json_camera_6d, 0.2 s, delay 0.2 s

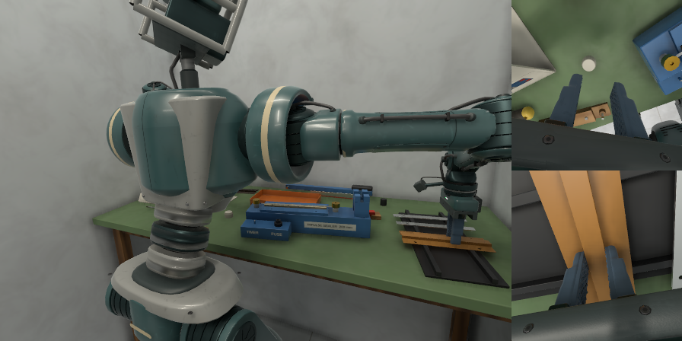R 523 176 690, 6 97 22, 33 -23 91, 21. L -74 -9 952, 5 97 23, 42 19 -89, 33. Base. Camera 391, -6 -97 -23
{"right": {"position": [0.523, 0.176, 0.690], "rotation": [-0.941, -0.019, 0.337, 0.333, -0.229, 0.915], "gripper": 0.021}, "left": {"position": [-0.074, -0.009, 0.952], "rotation": [0.905, -0.142, 0.402, 0.423, 0.186, -0.887], "gripper": 0.033}, "base": [0.000, 0.000, 0.000]}

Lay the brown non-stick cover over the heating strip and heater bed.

{"right": {"position": [0.522, 0.169, 0.689], "rotation": [-0.940, -0.023, 0.340, 0.336, -0.231, 0.913], "gripper": 0.000}, "left": {"position": [-0.074, -0.009, 0.952], "rotation": [0.905, -0.142, 0.402, 0.423, 0.187, -0.887], "gripper": 0.033}, "base": [0.000, 0.000, 0.000]}
